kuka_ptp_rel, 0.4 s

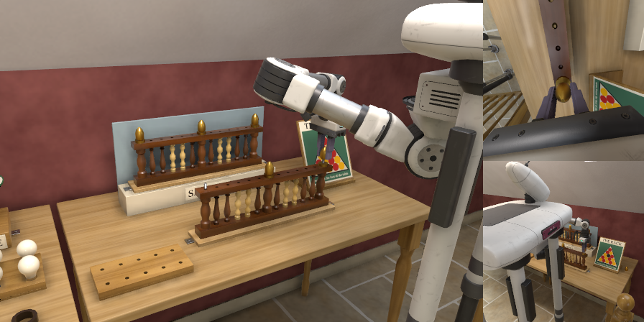R joints -40 110 91 121 73 79 -164, 620 -150 193, 0 0 -100, 100 -10 0, 26. Torso joints 630. Base. Camera -121 853 635, 70 -61 -36, -65 -76 3

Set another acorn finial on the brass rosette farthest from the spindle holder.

PTP_REL {A1 0.33, A2 -0.56, A3 1.27, A4 0.48, A5 1.20, A6 -0.91, A7 -0.60}
GRIP(0.0)
